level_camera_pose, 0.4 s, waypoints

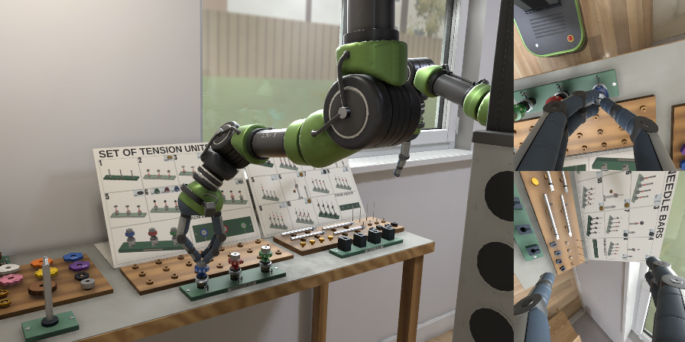R 358 167 1231, -28 72 64, -40 -69 60, 126, tips 0 -75 146, 12 74 147, -12 74 147. L -107 340 868, 1 100 0, -97 1 -26, 1, tips 0 10 146, 12 -9 147, -12 -7 146. Base. Camera 423, 0 19 98, 100 -2 0
R589542558472572564460431560126t500500500i500500500m500500500 L473585467501600500403501474001t500500500i500500500m500500500 B500500500

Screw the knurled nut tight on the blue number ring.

L473585467501600500414501551000t500477487i500517492m500517492
